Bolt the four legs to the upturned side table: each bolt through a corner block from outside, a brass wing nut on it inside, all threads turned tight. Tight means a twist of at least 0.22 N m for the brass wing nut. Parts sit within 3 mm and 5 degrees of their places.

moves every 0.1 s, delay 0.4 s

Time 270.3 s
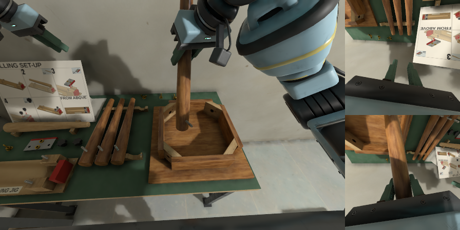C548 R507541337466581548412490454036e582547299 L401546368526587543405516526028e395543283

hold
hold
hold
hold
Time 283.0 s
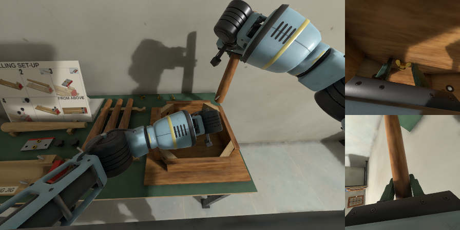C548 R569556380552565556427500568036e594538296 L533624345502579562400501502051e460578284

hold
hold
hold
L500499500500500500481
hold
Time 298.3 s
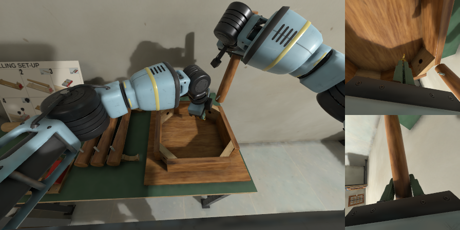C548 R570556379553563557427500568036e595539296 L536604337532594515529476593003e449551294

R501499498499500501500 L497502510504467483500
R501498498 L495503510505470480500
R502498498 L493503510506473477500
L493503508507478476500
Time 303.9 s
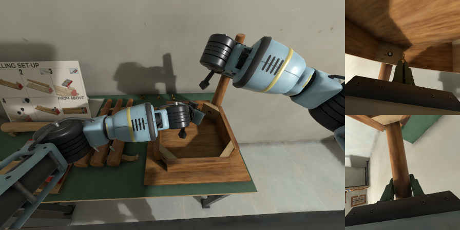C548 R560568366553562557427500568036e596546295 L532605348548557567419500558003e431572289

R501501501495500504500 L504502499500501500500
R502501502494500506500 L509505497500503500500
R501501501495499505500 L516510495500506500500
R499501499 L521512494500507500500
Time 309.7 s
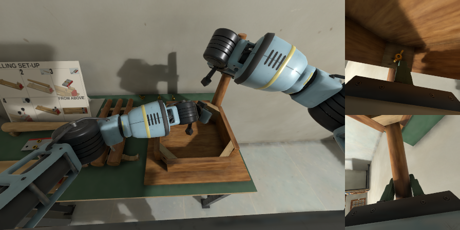C548 R561568367551566555427500568036e596547296 L545609351556557560427500568000e442572290

L498530501e502512494
L490529507e496509496
L485516513
L484507514
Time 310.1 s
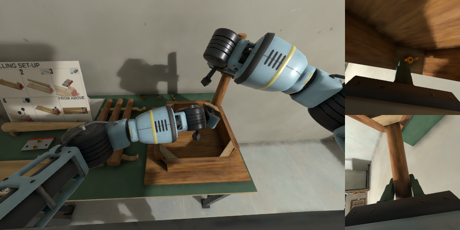C548 R561568367551566555427500568036e596547296 L551613345556557560426500568000e447577288

L485499515
L486495515
L489487511
L493480508
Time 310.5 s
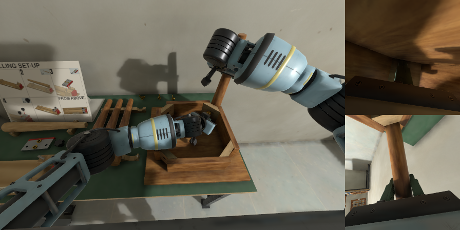C548 R561568367551566555427499568036e596547296 L548622348556557560427501568000e445579287

L501475502
L506473498e500485506
L511477494e504488505
L514489489
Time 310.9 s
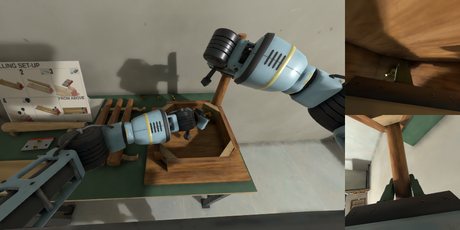C548 R561568367551567555427500568037e596547296 L542618353556557560427500568000e441575289

L518498485
L520504483
L517516485
L509526491
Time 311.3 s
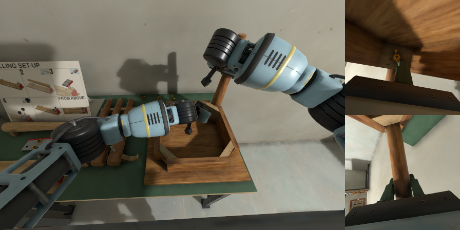C548 R561568367550567555426500568037e596547295 L545609351555557560426500568000e442571290

L498531500
L491529507e497509496
L485517513
L484506515
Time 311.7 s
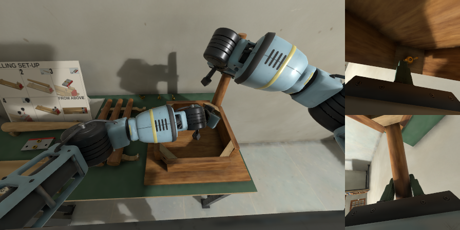C548 R561568367550567555427499568037e596547296 L551612345556557561426500568000e447576288

L484499515
L485495515
L490487511
R500509499 L493480508
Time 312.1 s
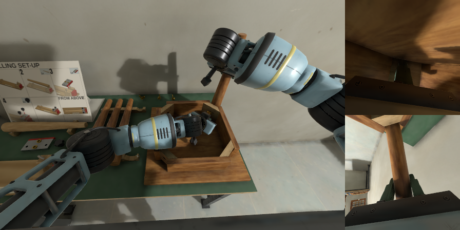C548 R561568367550567555427499568036e596547296 L548621348556557560427501568000e445578287

L500475502
L505474499
L506483498
L503495499
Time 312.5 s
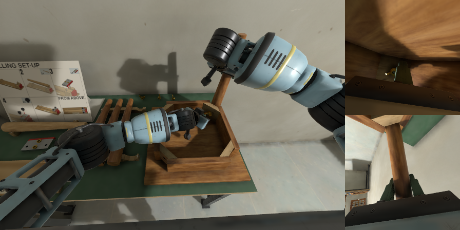C548 R561568367550567555427500568037e596547295 L542618353556557560427500568000e441574289

hold
hold
L506497495e503497501
L512495490e507497501
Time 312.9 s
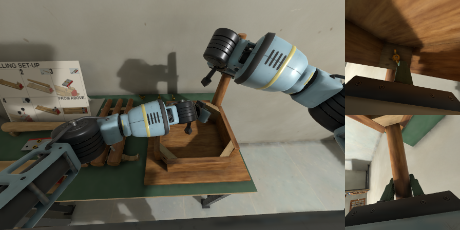C548 R561568367550567555426499568037e596547295 L543610353556557560427500568000e441571290

L518498485e511501499
L520505483
L516516485
L509526491
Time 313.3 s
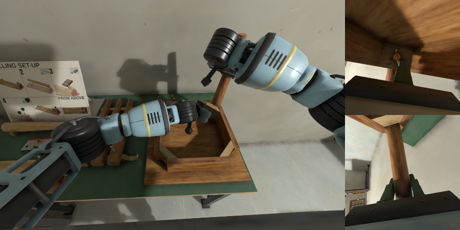C548 R561568367550567555426500568037e596547295 L545609351556557560426500568000e443570290

L498531501
L491529508
L485517513
L484506514e490496503
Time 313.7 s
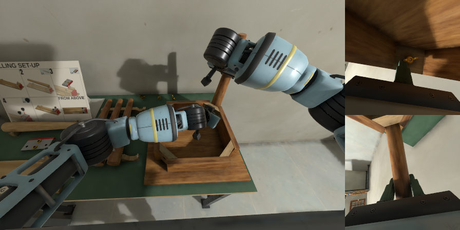C548 R561568367550567555427499568037e596547296 L551612345556557560426500568000e448575288

L484499515
L485495515
L490487511
L493480507
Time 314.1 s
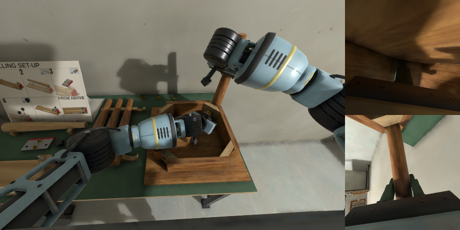C548 R561568367550567555427499568036e596547296 L548622348556557560427501568000e445578287

L501474502
L506473498
L511478494
L514489489e507494501
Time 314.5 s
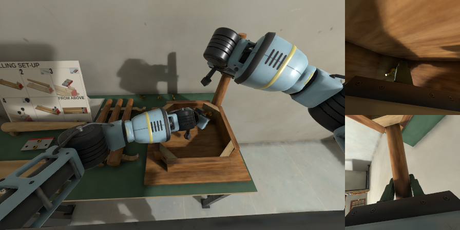C548 R561568367550567555427499568037e596547295 L542618353556557560427500568000e441574289

L518497485e511499499
L520504483e514506497
L517517485e513514494
L509526492e509515493
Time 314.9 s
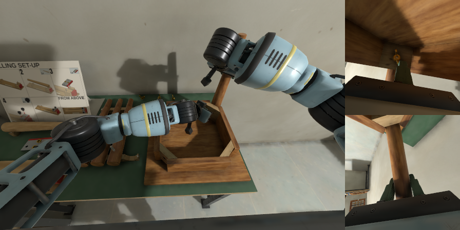C548 R561568367550567555426499568037e596547295 L545609351556557560426500568000e443570291

L499531501e502514494
L491528507
L485517513
L484506515
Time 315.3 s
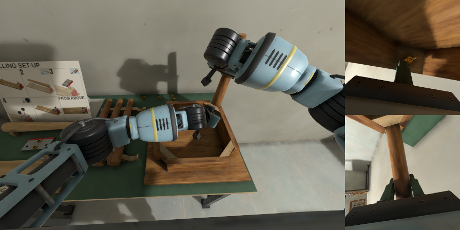C548 R561568367550567555427499568037e596547296 L552613345556557560426500568000e448574289

L484499515
L486495514
L491487511
L494480508
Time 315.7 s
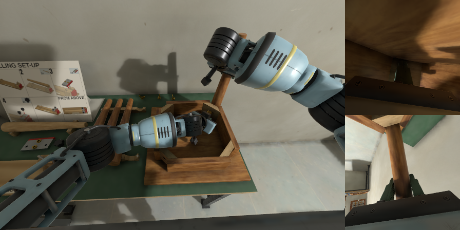C548 R561568367550567555427499568037e596547296 L548621348556557560427500568000e446577288

L500475502
L506473498e500484506
L511479493e504487504
L514489489
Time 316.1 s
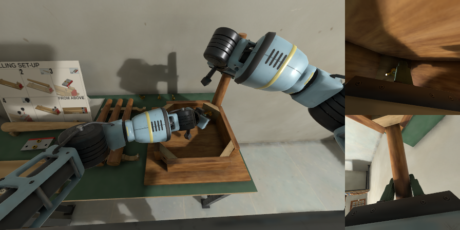C548 R561568367550567554427499568037e596547295 L543618353556557560427500568000e442573289

L518498485
L520505483
L516516485
L509526492
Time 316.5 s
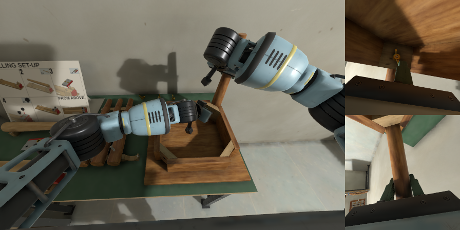C548 R561568367550567555426499568037e596547295 L545609352556557560426500568000e443569291

L499530501
L491529507
L485517513e492503500
L484506515e491496503
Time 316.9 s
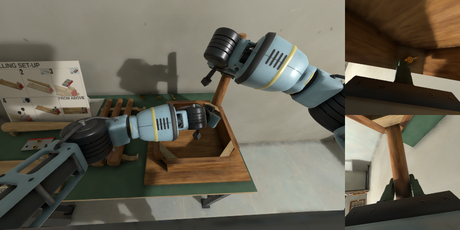C548 R561569367550567555427499568037e596547296 L552612346556557560426500568000e448574289

L485498515e491493504
L486495515
L490488511
L492482508
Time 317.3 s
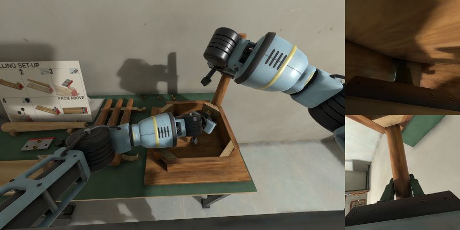C548 R561568367550567554427499568037e596547296 L548621349556557560427501568000e446576288

L496486504
hold
hold
L501499501
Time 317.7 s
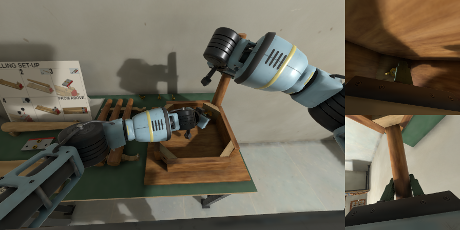C548 R561568367550567555427499568037e596547295 L543618353556557560427500568000e442572290

L502498500
L504488499
L507479496
L503482495
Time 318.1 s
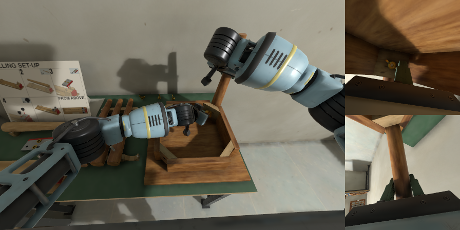C548 R561568367550568554427499568037e596547295 L542616354556557560427500568000e442571290

L497493494
L494497494e490497501
L493499494499500499525
L498501494493500492500
